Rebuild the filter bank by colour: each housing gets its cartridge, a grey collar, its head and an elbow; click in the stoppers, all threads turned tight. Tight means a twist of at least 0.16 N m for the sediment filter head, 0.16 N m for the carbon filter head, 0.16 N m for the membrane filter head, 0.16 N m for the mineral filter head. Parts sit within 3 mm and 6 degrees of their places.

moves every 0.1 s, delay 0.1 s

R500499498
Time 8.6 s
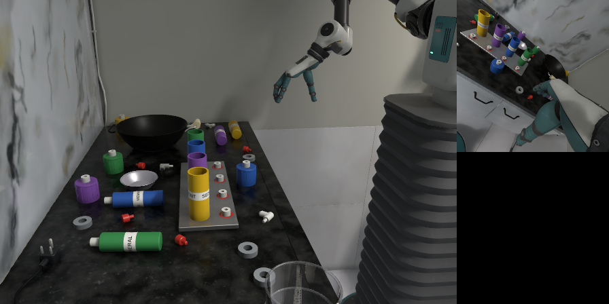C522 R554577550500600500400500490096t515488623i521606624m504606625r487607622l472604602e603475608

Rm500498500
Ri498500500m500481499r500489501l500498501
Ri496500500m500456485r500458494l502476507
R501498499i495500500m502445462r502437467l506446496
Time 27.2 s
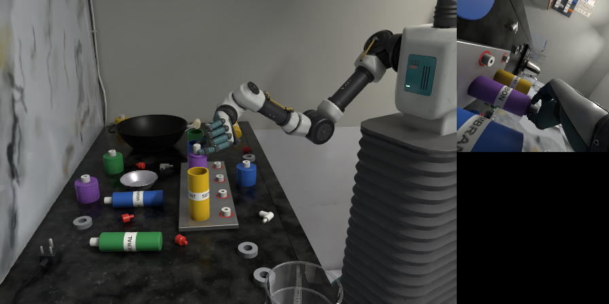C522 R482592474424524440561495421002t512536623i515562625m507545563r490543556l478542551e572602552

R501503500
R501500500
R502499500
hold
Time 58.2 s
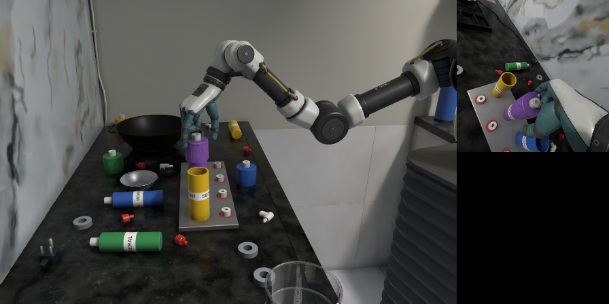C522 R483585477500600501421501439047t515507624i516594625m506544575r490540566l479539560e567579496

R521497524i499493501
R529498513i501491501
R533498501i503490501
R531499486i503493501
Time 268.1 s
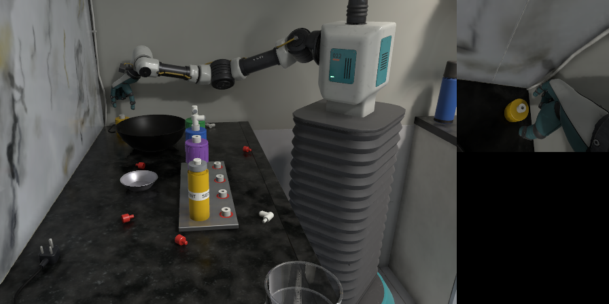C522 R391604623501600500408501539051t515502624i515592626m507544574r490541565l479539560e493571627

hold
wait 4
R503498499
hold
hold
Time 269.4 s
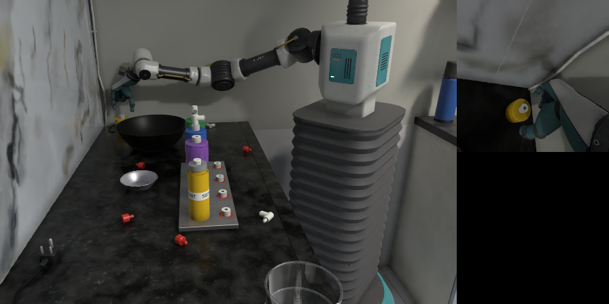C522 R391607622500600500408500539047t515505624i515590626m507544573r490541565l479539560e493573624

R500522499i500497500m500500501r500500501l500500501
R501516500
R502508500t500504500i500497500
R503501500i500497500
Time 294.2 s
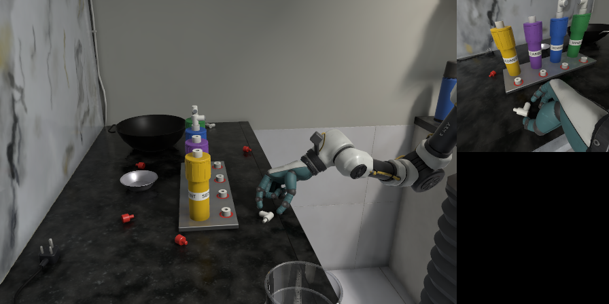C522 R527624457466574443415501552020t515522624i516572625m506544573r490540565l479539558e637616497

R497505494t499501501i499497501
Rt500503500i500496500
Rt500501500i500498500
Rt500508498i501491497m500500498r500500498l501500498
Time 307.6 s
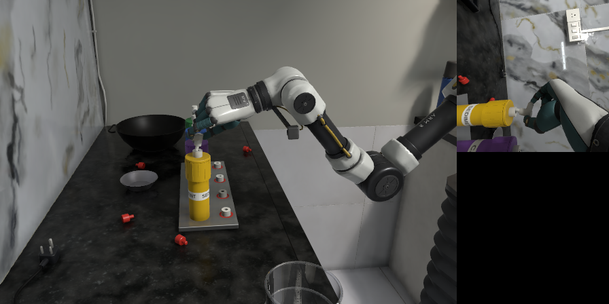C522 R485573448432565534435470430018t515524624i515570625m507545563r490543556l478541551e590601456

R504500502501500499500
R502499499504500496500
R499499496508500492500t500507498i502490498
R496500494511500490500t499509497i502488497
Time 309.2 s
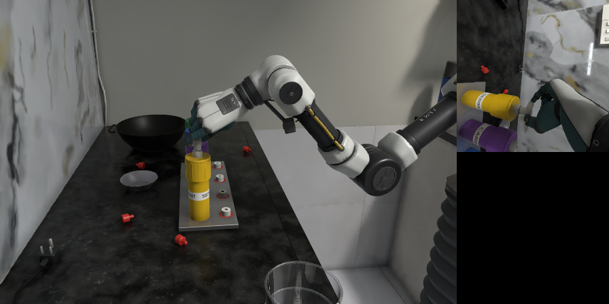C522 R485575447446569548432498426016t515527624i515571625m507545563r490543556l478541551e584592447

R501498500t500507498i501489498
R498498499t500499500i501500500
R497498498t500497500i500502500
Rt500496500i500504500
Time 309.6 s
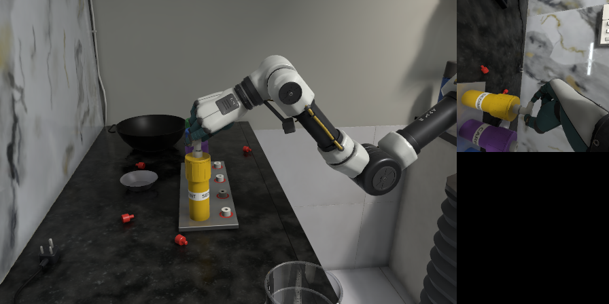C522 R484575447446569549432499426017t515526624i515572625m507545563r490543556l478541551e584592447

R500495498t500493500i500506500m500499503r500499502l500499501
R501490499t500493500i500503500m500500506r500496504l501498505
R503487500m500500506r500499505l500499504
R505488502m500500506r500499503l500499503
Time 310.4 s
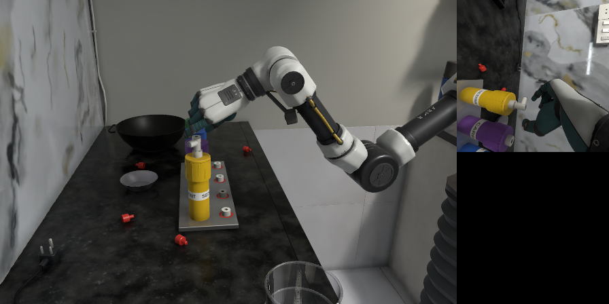C522 R486571450446568549432498427028t515517624i515577625m507543573r490541563l479539558e583591449

R512500509l500500501
R506503503r500499501
R502507500r500499501
R501512499
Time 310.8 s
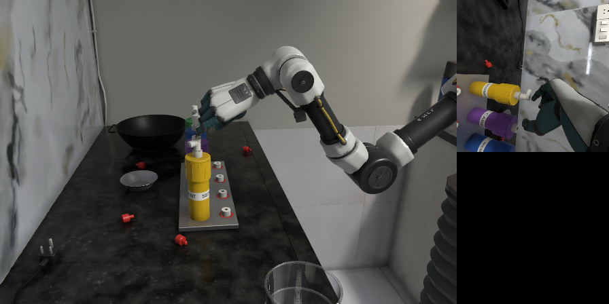C522 R491572454446568549432498426028t515517625i515577625m507543574r490541565l479539559e584594453

R501515499
R501520500
R500522500
R499523500i503499501
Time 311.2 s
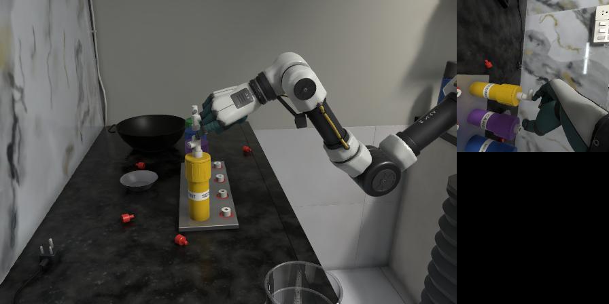C522 R491574454443567548432495427028t515517625i513578625m507543574r490540566l479539560e587597454

R497523499i503497501
R497523498i504496501
R496519498i504495501
R497511498i504494500
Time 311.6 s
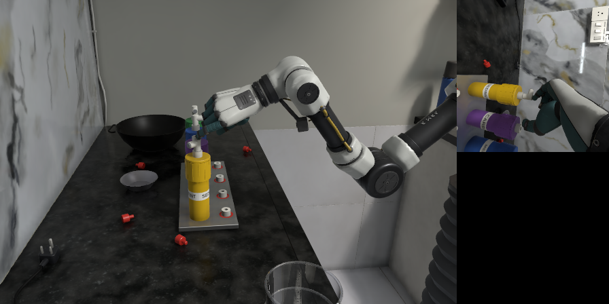C522 R492574455442566548432493427029t515517625i513580625m507543574r490540566l479539560e588598455

R497502498i505494500
R497493499i505494500
R499489499
R501491499502500497500
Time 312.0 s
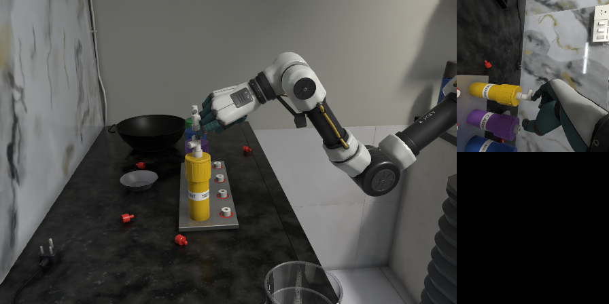C522 R491573454444568548432496427028t515517625i515576625m507543574r490540566l479539560e586596454

Ri499500500
Ri498503500
Ri497503500
hold
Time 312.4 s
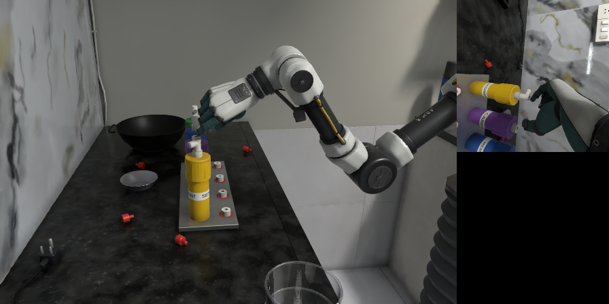C522 R491571454446568549432499427027t515517625i517574625m507543574r490540566l479539560e584594453

Ri499501500
R502497500
R503490503499501500500
R504484508498504498500
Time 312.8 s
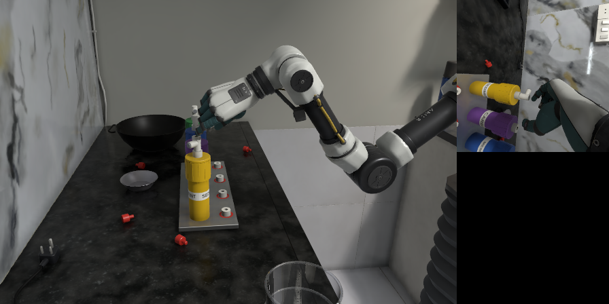C522 R491571454446569549432499427028t515517625i515576625m507543574r490540566l479539560e584594453

R507490523495510495500
R511504538491517492500
R515515553489523490500
R516519559488526490500t500506500i500495500
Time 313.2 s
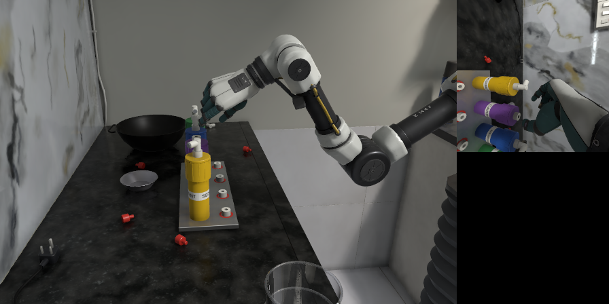C522 R493569463457575550423499436028t515517625i515576625m507543574r490540566l479539560e581591459

R517520562488528490500
R518521561488529491500t500505500i500495500
R518520561489530493500t500505499i500495499
R518521561490532495500t500501500i500499500
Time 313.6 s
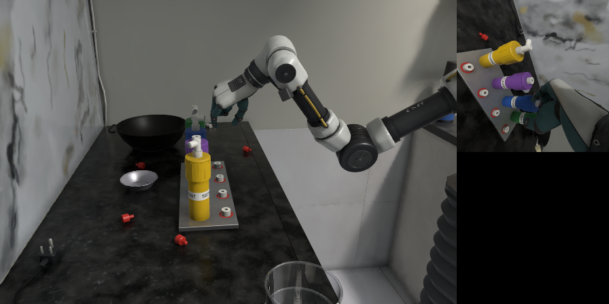C522 R500578487487587547405503468020t515522625i515572625m507543574r490540566l479539560e583591479

R518521563491533496500
R518522563492534497500t500499500
R519521562494534499500
R519522562495535500500i500499500
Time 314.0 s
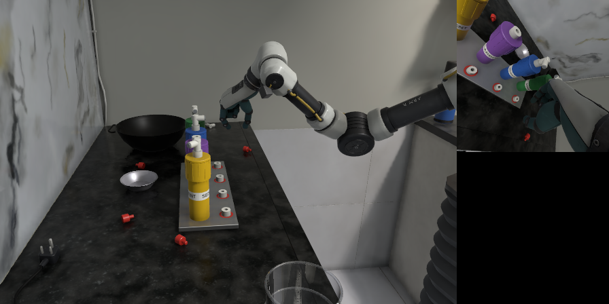C522 R507588512512593536401508511018t515523625i515571625m507543574r490540566l479539560e589588498

R520521563497535502500
R519521562498535503500
R520521563500536505500
R520521560501535506500
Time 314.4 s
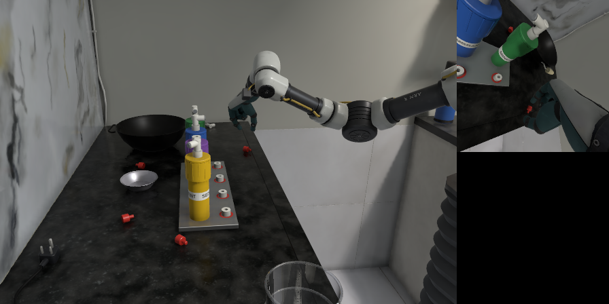C522 R515597537524595521418509556018t515523624i515570625m507543574r490540566l479539560e596583512

R519519555502532506500
R517516547502527506500
R513511534502520505500
R509507523502514503500
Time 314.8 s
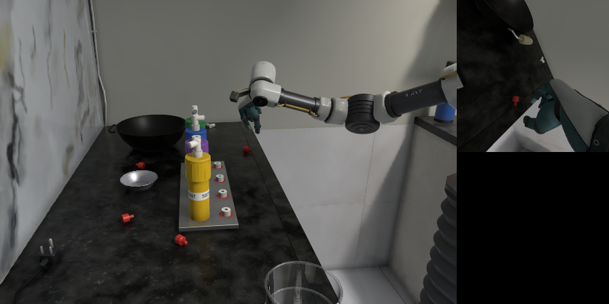C522 R521606559524596511449503586018t515523624i515570625m507543574r490540566l479539560e599580518

R505503510501507502500
R503500503501503501500
hold
hold
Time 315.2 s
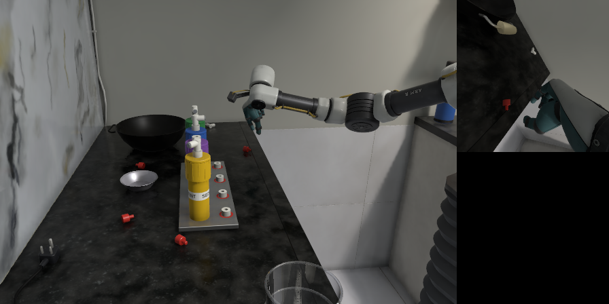C522 R523608566522597509461500592018t515523624i515570625m507543574r490540566l479539560e599579519

hold
B500499500
B499496501
R501498499 B497492503
B496488504
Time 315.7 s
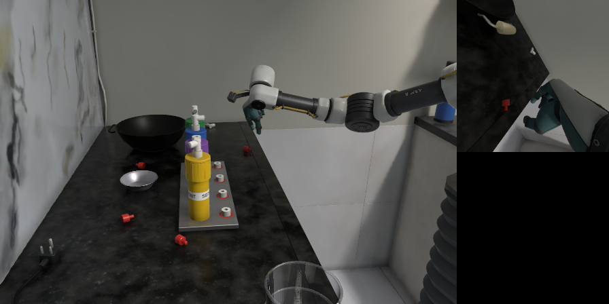C522 R523608566522597510461500592018t515523624i515570625m507543574r490540566l479539560e599579519

B495484505
B494479506
B492476508
B491472509
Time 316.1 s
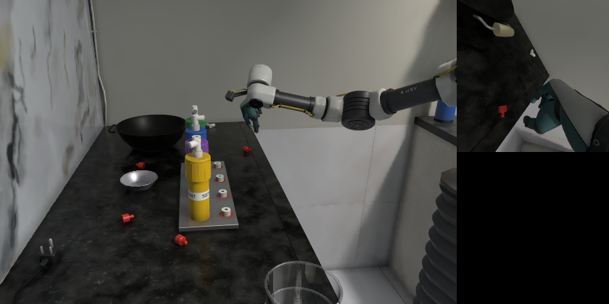C522 R520608571522597510460500591018t515523624i515570625m507543574r490540566l479539560e597579525

B490469510
B490466510
B489464511
B488461512
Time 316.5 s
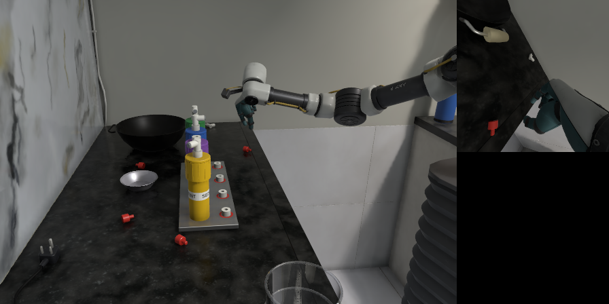C522 R516608580522597510457500590018t515523624i515570625m507543574r490540566l479539560e594580536

B487458513
B487457513
B487457514
B487456514
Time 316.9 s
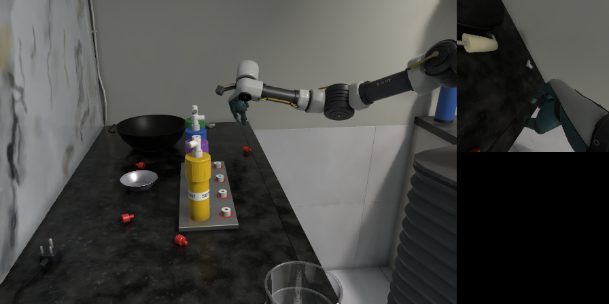C522 R509608592521597511454500589018t515523624i515570625m507543574r490540566l479539560e589580551

B487456514
B487456513
B486456514
B487458513
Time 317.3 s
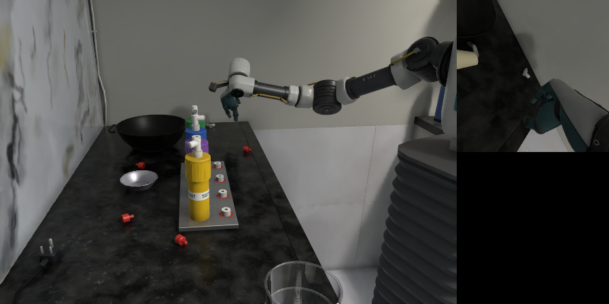C522 R502608605521597512450500587018t515523624i515570625m507543574r490540566l479539560e583580567

B487459513
B488460512
B488462512
B489465511
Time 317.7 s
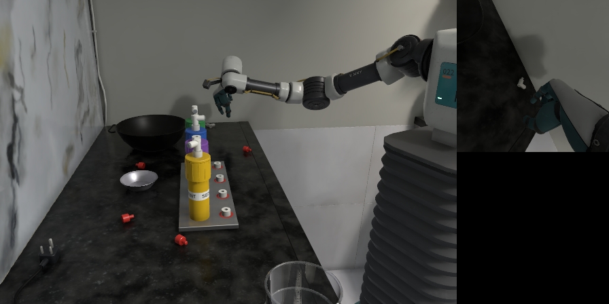C522 R494608617520597513447500585018t515523624i515570625m507543574r490540566l479539560e577580582

B490468510
B491471509
B492474508
B494478507
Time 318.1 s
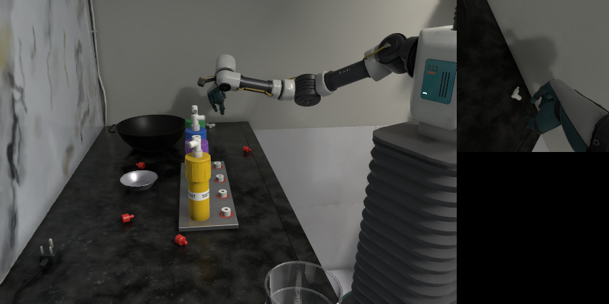C522 R488608626520597513444500583018t515523624i515570625m507543574r490540566l479539560e571580594

B495482506
B496486504
B497490503
B498495502
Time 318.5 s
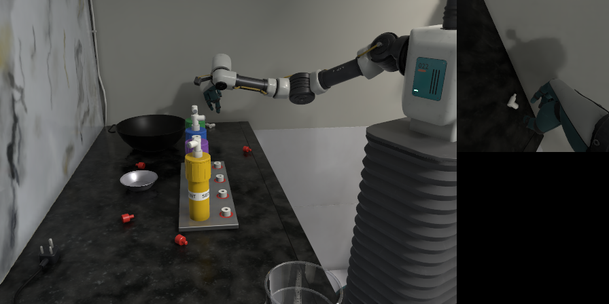C522 R484608631520597514443500582018t515523624i515570625m507543574r490540566l479539560e568580601

hold
hold
hold
hold
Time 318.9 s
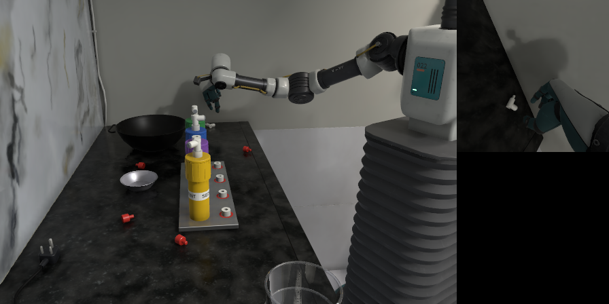C522 R483608632520597514442500582018t515523624i515570625m507543574r490540566l479539560e568580602

hold
R500501501500496500500
R500505501500493500500
R501510501500494500500
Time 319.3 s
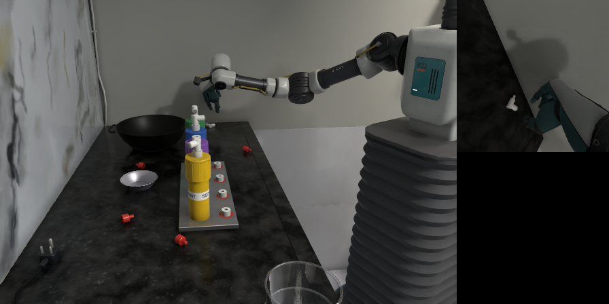C522 R483609632520597514441500581018t515523624i515570625m507543574r490540566l479539560e568580602

R502514500500497500500
R501510499
hold
hold
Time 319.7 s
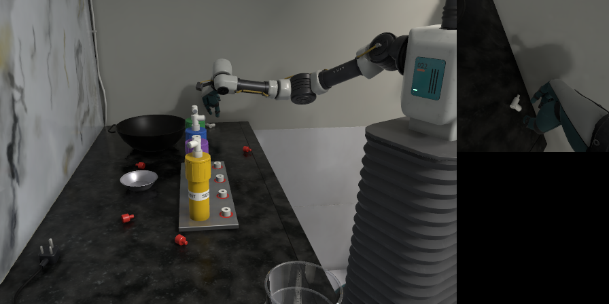C522 R483614633519597515437500577018t515523624i515570625m507543574r490540566l479539560e570581603

hold
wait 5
R501505500t500503500i500498500
R499512501t500505499i500495499
R499520502500501501500t500501500i500499500
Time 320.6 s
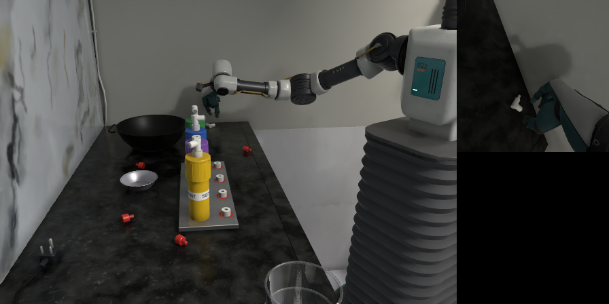C522 R482614633519597515437500577017t515524624i515570625m507543574r490540566l479539560e570581603

R499522502t500505499i500495499m500500499l500500499
R502521502t500503500i500497500m500500501l501500500
R503514502i500496500
R503507502t500502501
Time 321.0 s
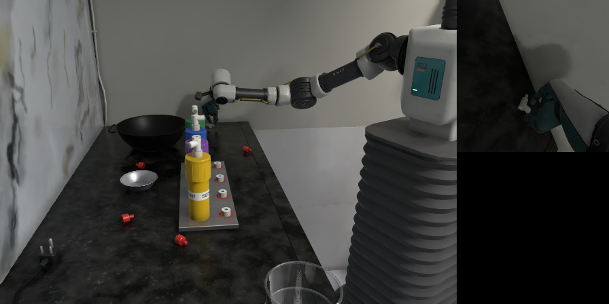C522 R481624633519597515437500578010t515529624i515565625m507543573r490540566l479539559e569584600

Rt500503501i500497501
R502499499i500496500
Rt500506500i501495500
Rt500507500i501494500
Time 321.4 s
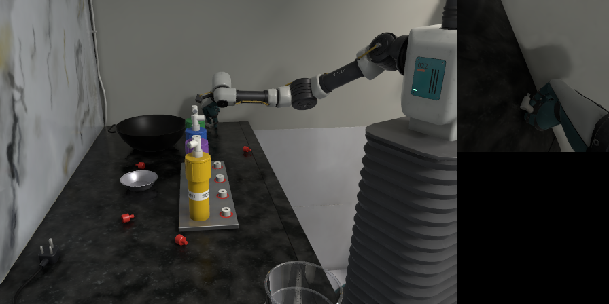C522 R482625634518597515437500578007t515531625i515562626m507543575r490540566l479539559e570585600

Rt500507499
Rt501506498i500497499m500500499
Rt501511496i501491496m500500497r500500498l500501498
Rt502517494i502486494r500500497l500500497
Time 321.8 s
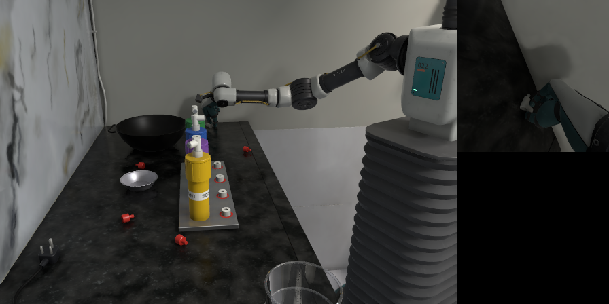C522 R482625634518597515437500578003t515533625i516559626m507543575r490540566l479539559e570585600

Rt502518494i503485494m500500497
Rm500500497r500500497l501500497
Rm500500497r500500497
Rm500500497l501501498
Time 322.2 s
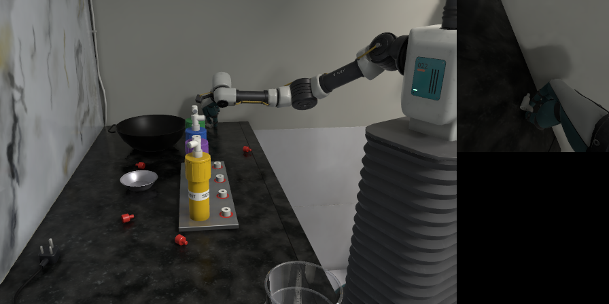C522 R482625634518597515437500578001t514534624i516558625m507543571r490540562l479539556e570585600

Rm500500497r500500497l500500498
hold
Rt503517494m500500497r500501497l500500498
R502498499
R501491499m500500497l500501499
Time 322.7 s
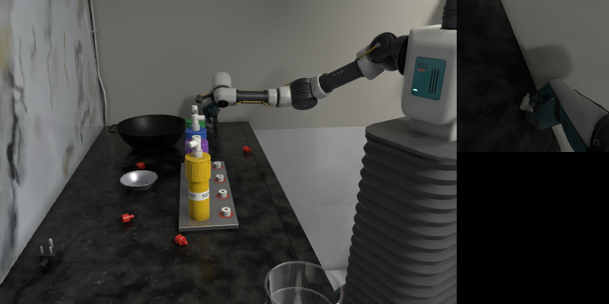C522 R482625634518597515437499578001t514534624i517558625m507544566r491540558l479539553e570585600

R500482499m500501498r499501499l500501499
R496469496500497501500t502511497i501489497l500501499
R491463491500492503500t502507498i500493498m500501499r499501499l500501499
R482463484501485506500r500501500l500501500
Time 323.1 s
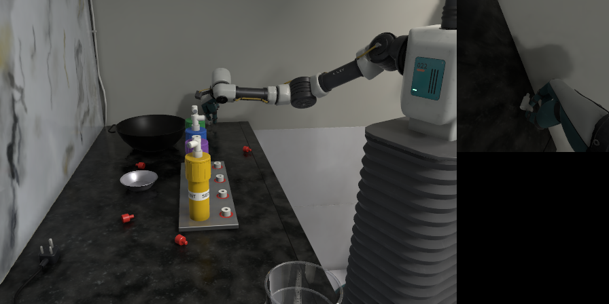C522 R481620634518597515437499577002t515534624i517559625m507544563r490542557l479541551e569583601

R474469480503479508500m500500501
R470477481503476509500
R472487485503475508500t501509498i501492497
R484509492502475502500t501510497i502490496
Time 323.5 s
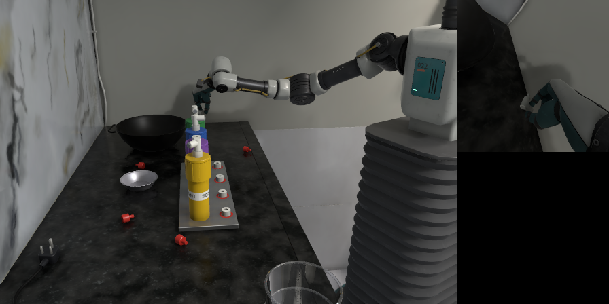C522 R471608627504598521419491559003t516534624i516559626m507545564r490542557l478541551e568581602

R499530499502478494500t501512497i502489496m500500499
R514536509501485488500t501514496i502487496r500501499
R522529516500493488500t501512496i501489496
R521518522499501493500t501510497i501490497
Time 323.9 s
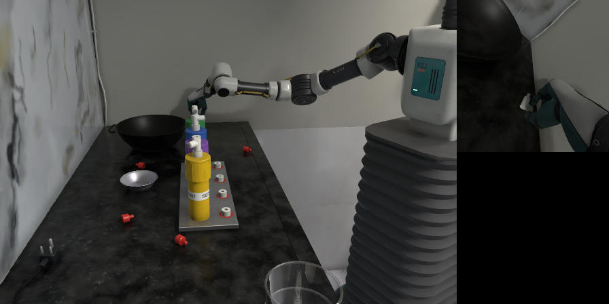C522 R468617626503597524406494533002t515534625i516559625m507545563r490543557l478541551e570581604

R515511522498506498500t501507498i501492498
R508510514499506501500i501493498
R504511506m500500501r500499501
R502509500i501492497
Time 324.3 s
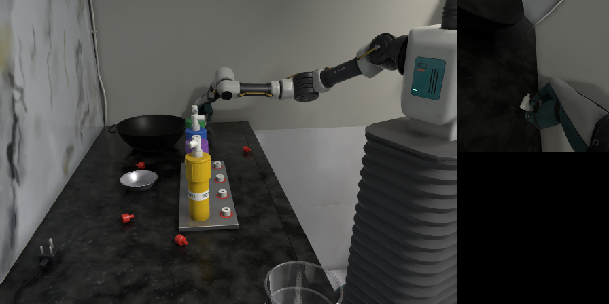C522 R474623634509597522407501536002t515534625i516559626m507545563r490543556l478542551e573580608

R501502499500500500500
Rt501509497i501492497
R502500499t502510497i502490497
Rt502512496i502489496m500500499r499501499
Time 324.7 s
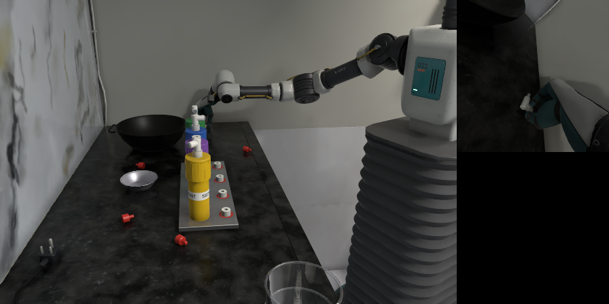C522 R474626635509597522407500537003t515534625i516559625m507545564r490542557l478542551e573581607

Rt502514496i502487496
Rt501515496i502486495
Rt501507498i501493498
R501499499t500499500i501500500m500500501
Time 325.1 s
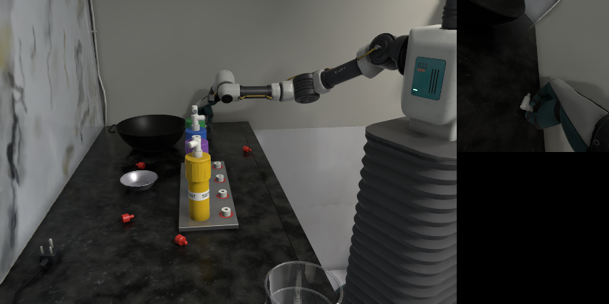C522 R474626635509597522407500537002t515534624i516558625m507545563r489543556l478542551e573581607

R501498499t500497500i500502500r501499500
Rt500496500i499505500
R502494499t500492500i499510500m500500502r500500502l500499501
R502487499500501500500t500492500i499511500m500498504r500499502l500499504
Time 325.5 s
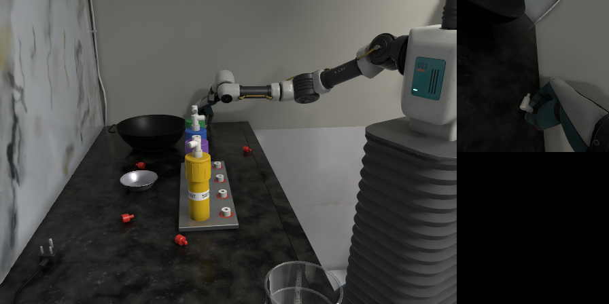C522 R474625635509597522407500537006t515531625i516560625m507545564r490542557l478542551e573581607

R503482497498506502500t500495500i499506500m500498505r500498506l500499503
R505482494496515506500t500499500i500501500m499500506r500499504l501498503
R507488492494523509500m499501506l501498503
R507495491492528511500m499501504r500500502l501499503
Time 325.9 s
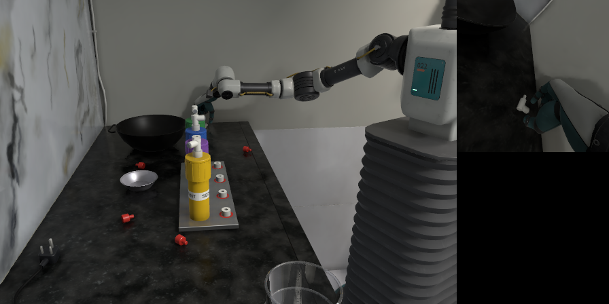C522 R474621633508598519411499545017t515524625i515570625m507543570r490541562l478540555e574579609

R507499491492530512500t500489500i500511500r500500502
R507500491493530514500m500500501r500500502l500500502
R507500492494530515500i500508500r500500502
R507499494494530516500
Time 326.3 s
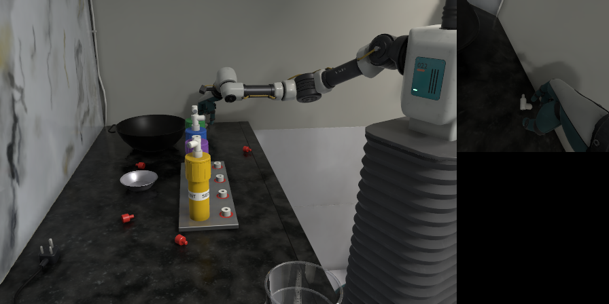C522 R476620630497600507436492576029t515517625i515578625m506544574r490541564l479539558e576582609

R507497495494529517500
R508496495495529519500r500500501l500501501
R508495496496528520500
R508493497496527520500
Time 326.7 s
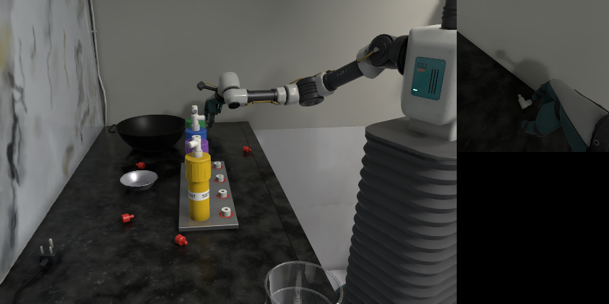C522 R478620628476597505473489596033t515513625i515580625m506543574r490541565l478539559e578585609

R509493498496526521500
R510492498497526522500
R511493498498524522500
R510496498498522521500
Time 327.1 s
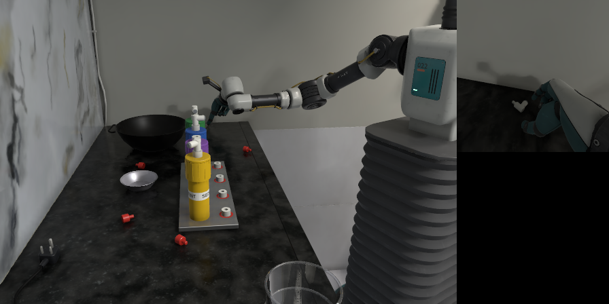C522 R480617627452587513513492599033t515513625i515580625m506543574r490541566l478539560e580588608

R508503499498516516500
R505510499499510509500
R503511500500504503500
hold
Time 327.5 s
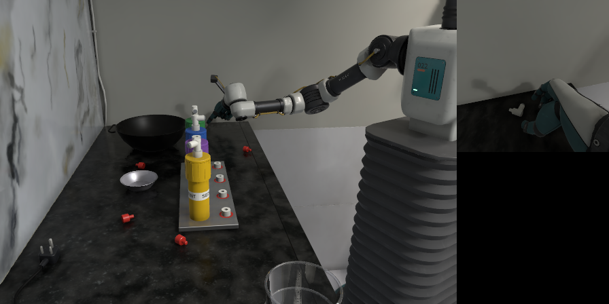C522 R482618627438575524536500593033t515513625i515580625m506543574r490541566l478539560e582592606

hold
R501498499
hold
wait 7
R497501503t501501500
